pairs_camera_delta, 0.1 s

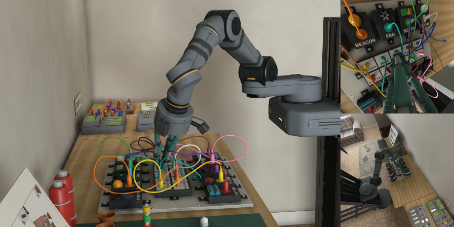R -25 142 1444, -21 80 56, -50 -58 64, 15. Camera 515, -3 -98 -21

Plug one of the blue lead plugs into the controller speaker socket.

position x=+0 y=+4 z=+1 rotation rx=-0.1 ry=+0.0 rz=+0.0 grip=-15
